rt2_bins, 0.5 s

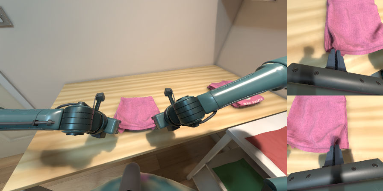R 393 -103 828, 50 18 -85, 33 -94 -1, 3. L 390 92 826, 50 -20 -84, -36 -93 1, 4. Base. Camera 115 -8 1203, 78 -7 -63, -9 -100 0

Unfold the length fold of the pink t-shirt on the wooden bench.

0 156 128 171 129 123 128 242 155 128 171 126 122 128 241 128 128 128
